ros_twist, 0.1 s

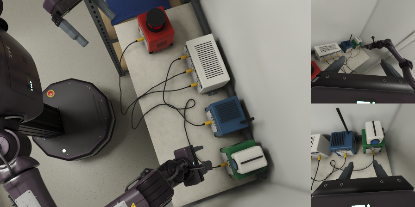R 600 -415 187, 62 2 -79, 3 -100 0, 60. L 403 -10 459, 48 -77 -42, -67 -63 39, 110. Camera 456 -347 1082, 5 17 -98, 96 -28 0

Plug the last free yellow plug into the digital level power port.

right_twist: {linear: {x: 0.003, y: 0.003, z: 0.004}, angular: {x: 0.00, y: 0.00, z: 0.00}}
right_gripper: {position: 0.060}
left_twist: {linear: {x: 0.000, y: 0.000, z: 0.000}, angular: {x: 0.00, y: 0.00, z: 0.00}}
left_gripper: {position: 0.110}
